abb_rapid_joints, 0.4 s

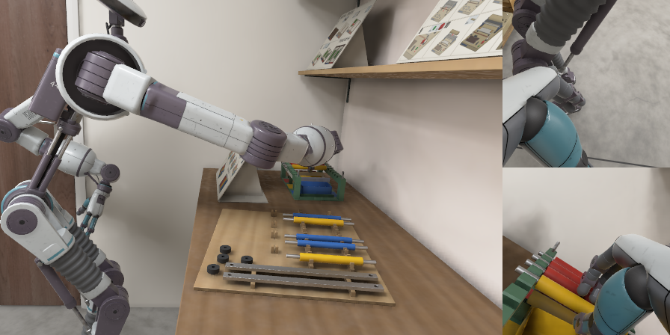R joints 93 26 -72 60 128 -41 -69, 930 15 922, 18 47 -86, 29 81 50, 25, tips 21 35 153, 33 80 153, 9 80 154. L joints -34 35 8 128 49 -87 -62, -4 355 619, -53 33 -78, -1 92 40, 119, tips 21 14 152, 30 -130 154, 6 -130 154. Torso joints 455. Base. Camera -14 -1360 1280, 42 88 -23, 91 -42 6
T_ROB_R: MoveAbsJ [93.0,26.0,-71.8,59.9,127.7,-41.5,-69.0], vmax, fine, tool0;
T_ROB_R: g_MoveTo 24.7;
T_ROB_R: Set_thumb [21.1,35.1,153.3];
T_ROB_R: Set_index [33.3,80.1,153.4];
T_ROB_R: Set_middle [9.0,80.3,154.0];
T_ROB_L: MoveAbsJ [-34.4,35.2,7.8,127.9,49.5,-86.8,-61.6], vmax, fine, tool0;
T_ROB_L: g_MoveTo 119.0;
T_ROB_L: Set_thumb [21.4,13.5,151.9];
T_ROB_L: Set_index [29.9,-129.6,153.6];
T_ROB_L: Set_middle [5.8,-130.1,154.5];
Set_torso [455.3];
Set_base [0.0,0.0,0.0];

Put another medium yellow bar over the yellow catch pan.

T_ROB_R: MoveAbsJ [96.3,32.9,-75.3,68.2,127.2,-40.6,-63.0], vmax, fine, tool0;
T_ROB_R: g_MoveTo 23.2;
T_ROB_R: Set_thumb [21.1,36.2,153.3];
T_ROB_R: Set_index [33.4,80.6,154.9];
T_ROB_R: Set_middle [9.0,80.3,155.0];
T_ROB_L: MoveAbsJ [-34.4,35.2,7.8,128.0,49.4,-86.9,-61.6], vmax, fine, tool0;
Set_base [0.0,-0.1,0.0];
